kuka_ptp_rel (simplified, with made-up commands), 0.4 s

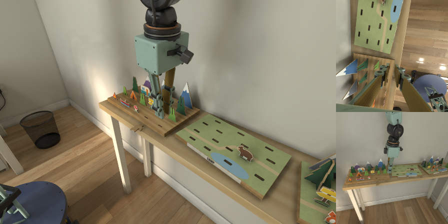R joints -15 56 108 28 17 18, 725 242 881, -4 14 -99, -50 -86 -10, 20. Torso joints 307. Camera 844 -232 1184, -18 82 -54, 98 21 0

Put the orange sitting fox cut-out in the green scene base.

PTP_REL {A1 4.53, A2 0.84, A3 3.71, A4 25.93, A5 2.87, A6 -32.49}
